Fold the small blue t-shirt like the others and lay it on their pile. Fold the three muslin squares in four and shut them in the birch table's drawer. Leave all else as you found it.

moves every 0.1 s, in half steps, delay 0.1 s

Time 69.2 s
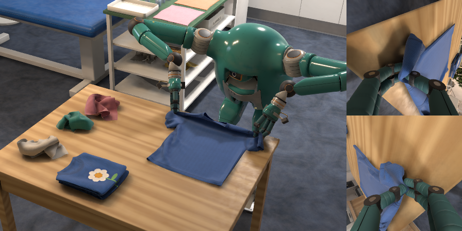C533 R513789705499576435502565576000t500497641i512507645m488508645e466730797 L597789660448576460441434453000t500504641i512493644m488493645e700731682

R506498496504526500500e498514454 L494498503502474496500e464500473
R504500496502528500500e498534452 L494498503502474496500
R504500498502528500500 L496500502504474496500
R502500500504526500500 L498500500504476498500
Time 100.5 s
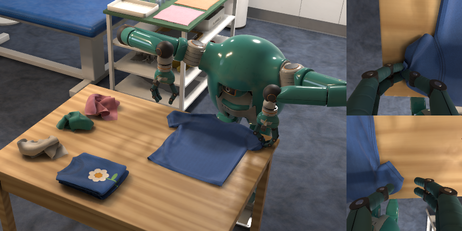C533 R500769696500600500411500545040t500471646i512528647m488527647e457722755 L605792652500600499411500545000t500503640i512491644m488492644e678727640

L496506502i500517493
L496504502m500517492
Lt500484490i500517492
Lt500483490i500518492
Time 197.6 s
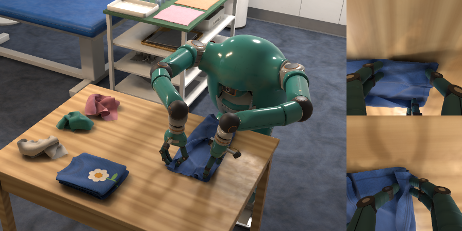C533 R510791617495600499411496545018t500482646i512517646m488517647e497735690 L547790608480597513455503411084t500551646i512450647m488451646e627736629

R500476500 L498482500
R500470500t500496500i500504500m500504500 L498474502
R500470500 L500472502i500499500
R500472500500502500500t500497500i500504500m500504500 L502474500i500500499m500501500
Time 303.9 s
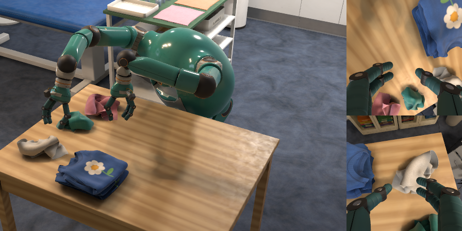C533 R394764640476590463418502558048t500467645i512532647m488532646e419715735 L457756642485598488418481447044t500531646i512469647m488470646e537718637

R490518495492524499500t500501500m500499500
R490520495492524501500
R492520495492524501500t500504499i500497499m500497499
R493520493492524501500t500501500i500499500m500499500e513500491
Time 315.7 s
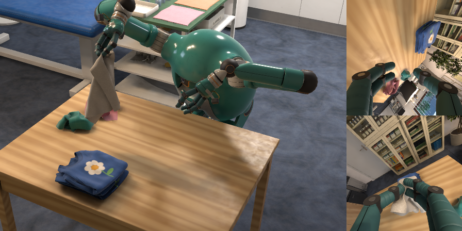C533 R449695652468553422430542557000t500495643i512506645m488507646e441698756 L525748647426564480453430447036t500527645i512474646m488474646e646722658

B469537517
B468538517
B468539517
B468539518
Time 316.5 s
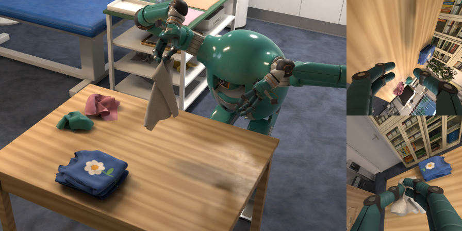C533 R505695643476553419424542550000t500495643i512506645m488507646e486698745 L582748646428564473459429442036t500527645i512474646m488474646e700722669

B470536517
B471535516
B472534515
B474532514
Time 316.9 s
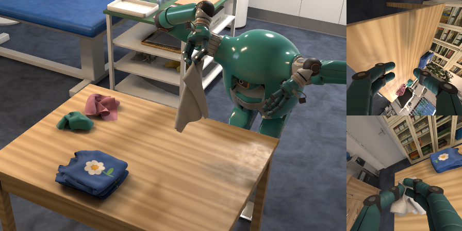C533 R531695640480553418422542546000t500495643i512506645m488507646e508698742 L608748647430564469462429440036t500527645i512474646m488474646e725722676

B476529513
B478527512
B480524511
B482521510
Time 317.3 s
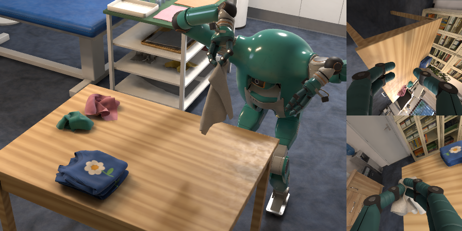C533 R552695639484553417420542543000t500495643i512506645m488507646e524698740 L629748649431564466464429439036t500527645i512474646m488474646e743722682

B485519509
B487516507
B490512505
B493509504
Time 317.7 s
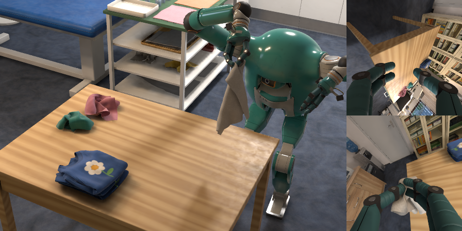C533 R566695639486553416419542541000t500495643i512506645m488507646e534698739 L642748651432564465466429438036t500527645i512474646m488474646e754722686

B496506503
hold
hold
hold
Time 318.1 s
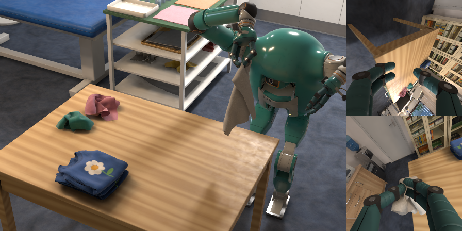C533 R569695639486553416419542540000t500495643i512506645m488507646e536698739 L645748651432564464466429438036t500527645i512474646m488474646e757722687

hold
hold
hold
hold
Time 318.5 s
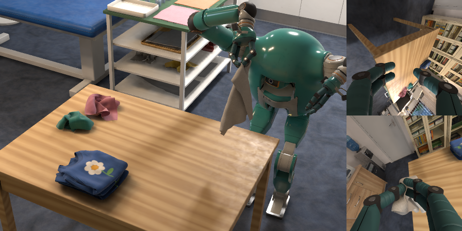C533 R569695639486553416419542540000t500495643i512506645m488507646e536698739 L645748651432564464466430438036t500527645i512474646m488474646e757722687

hold
hold
hold
hold
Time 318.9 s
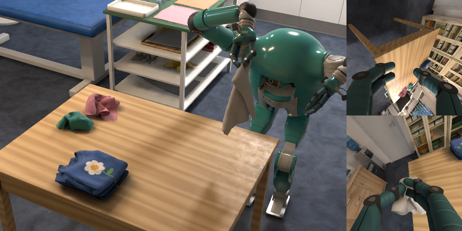C533 R569695639486553416419542540000t500495643i512506645m488507646e536698739 L645748651432564464466430438036t500527645i512474646m488474646e757722687

hold
hold
hold
hold
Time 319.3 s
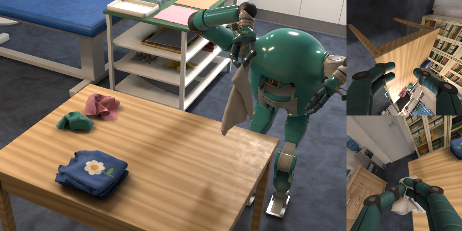C533 R569695639486553416419542540000t500495643i512506645m488507646e536698739 L645748651432564464466430438036t500527645i512474646m488474646e757722687

hold
hold
hold
hold
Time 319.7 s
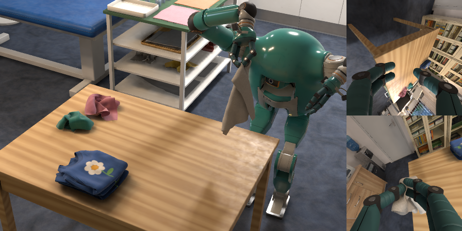C533 R569695639486553416419542540000t500495643i512506645m488507646e536698739 L645748651432564464466430438036t500527645i512474646m488474646e757722687

hold
hold
hold
hold
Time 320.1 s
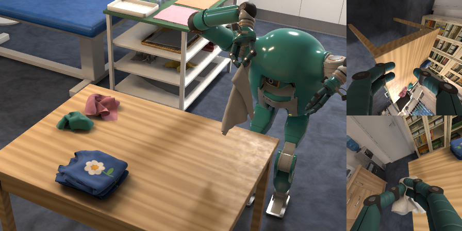C533 R569695639486553416419542540000t500495643i512506645m488507646e536698739 L645748651432564464466430438036t500527645i512474646m488474646e757722687

hold
hold
hold
hold
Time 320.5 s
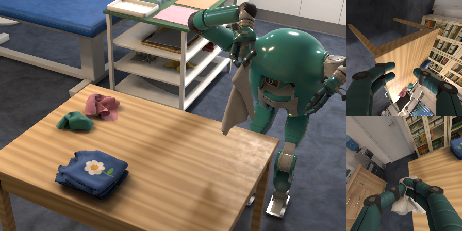C533 R569695639486553416419542540000t500495643i512506645m488507646e536698739 L645748651432564464466430438036t500527645i512474646m488474646e757722687

hold
R500498500500502498500 L491500491504502506500
R502494502499504494500 L478502482511502509500t500501500i500499500
R504490504499506490500 L465502471515504515500
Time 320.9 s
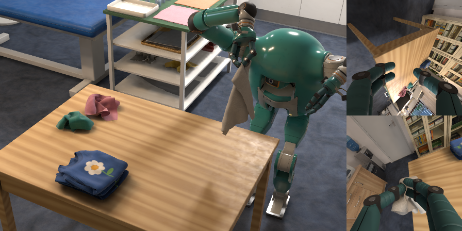C533 R569695639486553416420543541000t500495643i512506645m488507646e536698739 L643748650430563466468430436036t500527645i512474646m488474646e756723685

R504486504499506488500 L457502466520506520500t500502500i500498500m500498500
R504486504499506486500 L457504464522506524500
R506486503499508486500 L457504466522506524500t500502500
R506484505499508486500 L457504470522506522500i500499500
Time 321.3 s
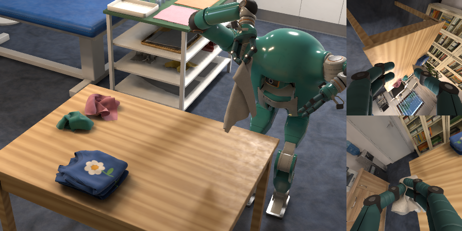C533 R570692640487554417426551544000t500495643i512506645m488507646e537697738 L634748643420556478475436427040t500529645i512472646m488472646e751724678

R506484505499508486500 L458504474522506522500i500499500m500499500
R506484503499508486500 L458502475522506522500t500501500i500499500
R506484503499508486500 L460504479522506522500t500501500i500498500m500498500
R506484505499508486500e505500494 L462504483522506524500t500501500
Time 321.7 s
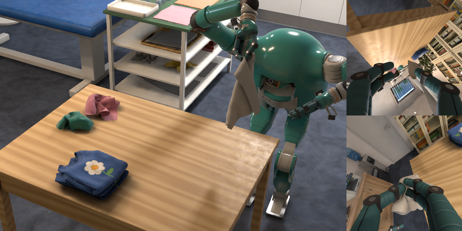C533 R571689641488554417435559548000t500495643i512506645m488507646e539696738 L625749638411545491481445419042t500530645i512471646m488471646e745727671

R506484505499506486500 L465504487522506522500t500501500i500499500
R506486503499508486500 L465504491524506520500
R506484505499508484500 L465504495526508518500t500501500
R508482505499508484500e507500493 L465504495526510518500
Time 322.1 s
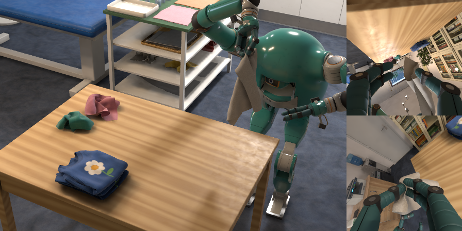C533 R573686642489555417444566551000t500495643i512506645m488507646e540695737 L617749635405531502484457411044t500531645i512470646m488470646e739732665

R506482505499510484500e509506487 L466502497526510518500
R506484505498510482500 L466504497526510518500e468534475
R506482505498508482500 L466504499525510516500i500499500m500499500e464538475
R509480507498508482500 L464504503525510516500e466540477
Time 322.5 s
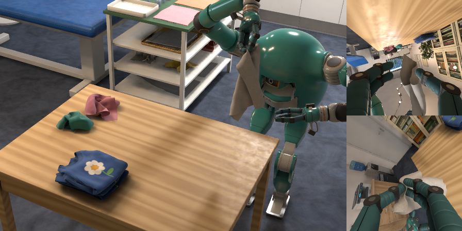C533 R574682643491555417457573554000t500495643i512506645m488507646e542695735 L609750635402517514481473406044t500531645i512470646m488470646e732740659

R511482507499510484500 L466506505525510516500e466544479
R510480505499510484500 L468504505526510518500
R508480505498508482500 L468506507526510518500
R511478507498510478500 L467504511522508520500
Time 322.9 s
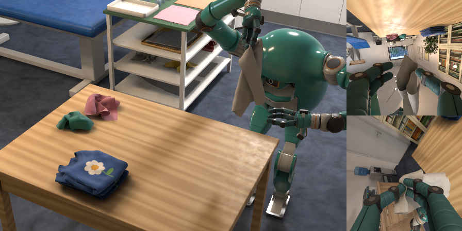C533 R576678644492556417470578555000t500495643i512506645m488507646e545693735 L602750636403501524476489404045t500531645i512469646m488469646e725750655

R511478509500512474500 L467506513518506525500
R515476509500514472500 L469508513516506527500
R515476509500514472500 L471510513516504527500
R513480507500512478500 L475508512514504523500
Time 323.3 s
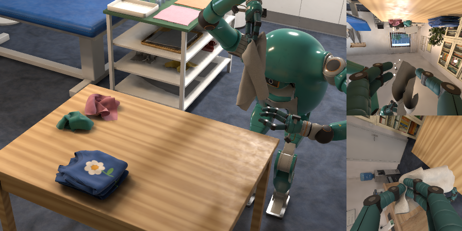C533 R579673646496557418491582557000t500495643i512506645m488507646e548691735 L595751639406480528472497404045t500531645i512469646m488469646e717765654

R508486505501508484500 L483504508509502517500
L492500505
R502498502 L498502502
R502498500500500500500
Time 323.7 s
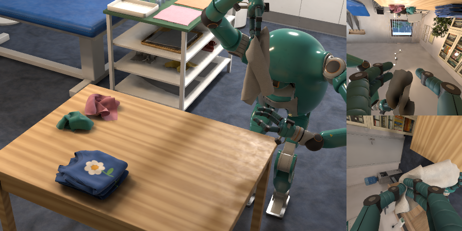C533 R581670647497557418502582557000t500495643i512506645m488507646e549690735 L592752640409469527471500404045t500531645i512469646m488469646e714771655

hold
hold
hold
hold
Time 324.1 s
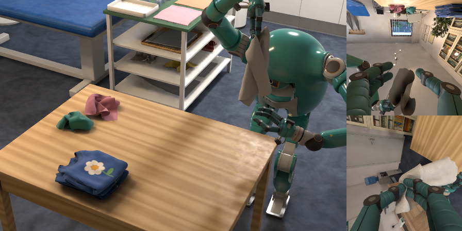C533 R581670647497557418502582557000t500495643i512506645m488507646e550690735 L592752640409469527471500404045t500531645i512469646m488469646e714771655

hold
hold
hold
hold
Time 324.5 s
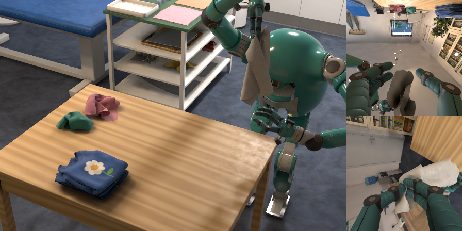C533 R581670647497557418502582557000t500495643i512506645m488507646e550690735 L592752640409469527471500404045t500531645i512469646m488469646e714771655

hold
hold
hold
hold
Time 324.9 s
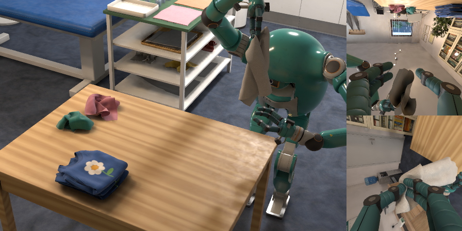C533 R581670647497557418502582557000t500495643i512506645m488507646e550690735 L592752640409469527471500404045t500531645i512469646m488469646e714771655

hold
hold
hold
hold
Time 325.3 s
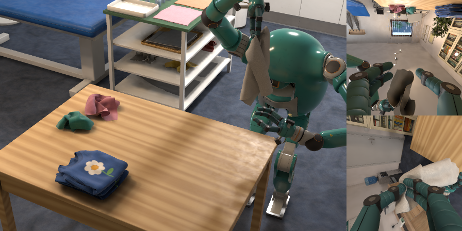C533 R581670647497557418502582557000t500495643i512506645m488507646e550690735 L592752640409469527471500404045t500531645i512469646m488469646e714771655

hold
hold
hold
hold
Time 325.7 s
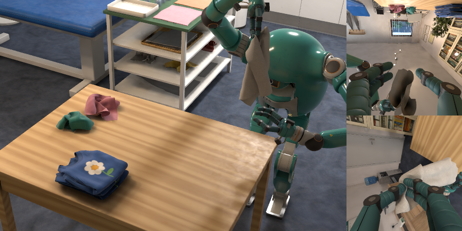C533 R581670647497557418502582557000t500495643i512506645m488507646e550690735 L592752640409469527471500404045t500531645i512469646m488469646e714771655

hold
hold
hold
hold
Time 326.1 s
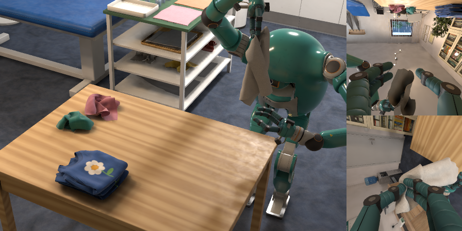C533 R581670647497557418502582557000t500495643i512506645m488507646e550690735 L592752640409469527471500404045t500531645i512469646m488469646e714771655

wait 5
L498494502
L498488504502498502500
L497482506502496502500
L497478508500494502500
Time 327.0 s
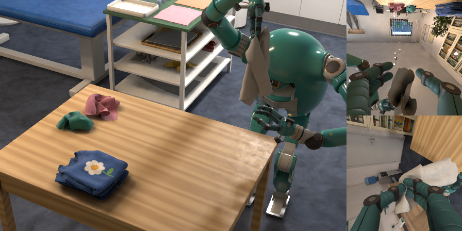C533 R581670647497557418502582557000t500495643i512506645m488507646e550690735 L592750641409468526473500404045t500531645i512469646m488469646e714771655

L495476510500494502500
L493478511500494502500
L489478509500492502500
L487480509500492502500
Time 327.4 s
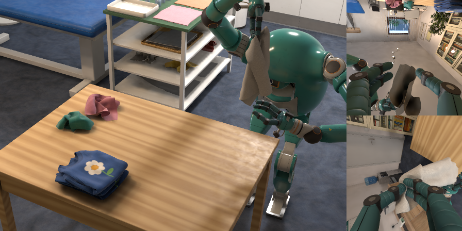C533 R581670647497557418502582557000t500495643i512506645m488507646e550690735 L590745643408467521478500403045t500531645i512469646m488469646e714772655

L485482511502492502500
L485484511502492502500
L487488509500494502500
L488490505500494502500
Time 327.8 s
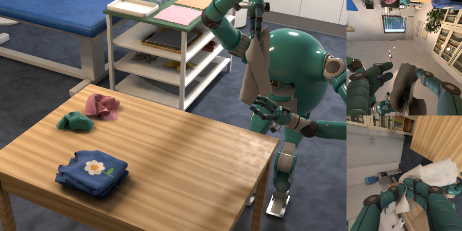C533 R581670647497557418502582557000t500495643i512506645m488507646e550690735 L587741645407466516483500402045t500531645i512469646m488469646e712774655

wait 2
L500500500
hold
Lt500497500i500503500m500503500
Lt500496500
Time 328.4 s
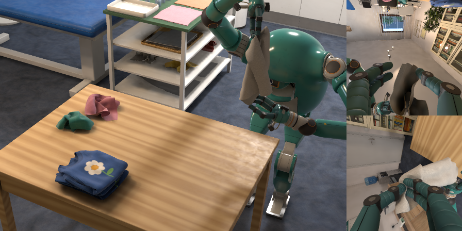C533 R581670647497557418502582557000t500495643i512506645m488507646e550690735 L586740645407465514484501401044t500531645i512470646m488470646e712774655

Lt500498500
Lt500495499i500504500m500503500
Lt500490497i500508498m500508498
Lt500499500i500501500m500500501
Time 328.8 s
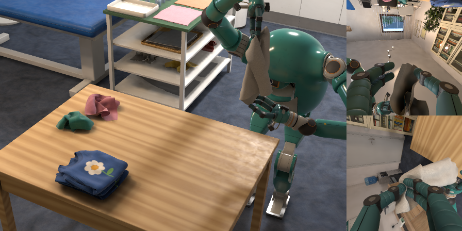C533 R581670647497557418502582557000t500495643i512506645m488507646e550690735 L586740645407465514484501401036t500526645i512474646m488473646e712774655

Lt500496499i500504499m500504499
Lt500503502i500499501m500500501
Lt500499502i500502501m500503501
Lt500499500i500501500m500501500
Lt500499500i500502500m500502500
hold
Lt500498500i500503500m500503500
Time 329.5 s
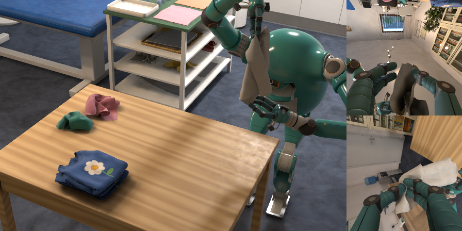C533 R581670647497557418502582557000t500495643i512506645m488507646e550690735 L586740645407465514484501401027t500522645i512479646m488479646e712774655

Lt500496499
Lt500498500
Lt500495499i500503499m500504499
Lt500499501i500502501m500502501
Lt500499500i500501500m500501500
Lt500493498i500506499m500506499
Lt500498500i500502500m500502500
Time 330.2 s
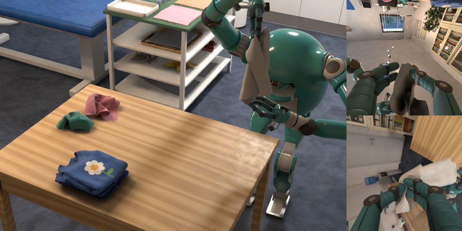C533 R581670647497557418502582557000t500495643i512506645m488507646e550690735 L586740645407465514484501401019t500518645i512482646m488482646e712774655

Lt500494499i500505499m500505499
Lt500502501i500499500m500499500
Lt500496499i500504499m500504499
Lt500501501i500501501m500500501
Lt500497499i500502499m500502499
Lt500502501i500499501m500499501
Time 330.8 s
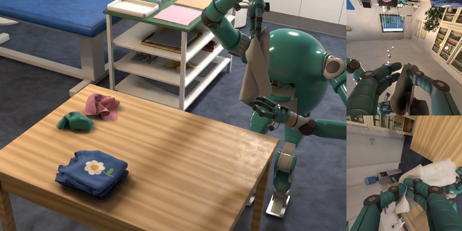C533 R581670647497557418502582557000t500495643i512506645m488507646e550690735 L586740645407465514484501401007t500512644i512488646m488488646e712774655

Lt500497499i500502499m500502499
Lt500500501i500501501m500501501
Lt500498500i500501500m500502500
Lt500493497i500506498m500506498
Lt500499500i500501500m500501500
Lt500495498i500505499m500504499
Lt500491496i500508497m500508497
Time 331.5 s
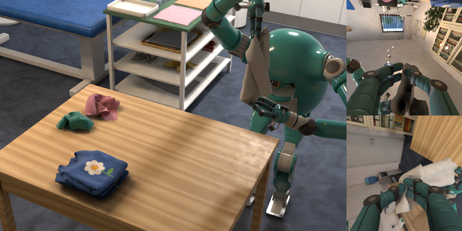C533 R581670647497557418502582557000t500495643i512506645m488507646e550690735 L586740645407465514484501401001t500508643i512491645m488491645e712774655

Lt500488495i500509496m500510496
Li500507497
Lt500491496i500507497m500508497
Lt500491495i500508497m500509496
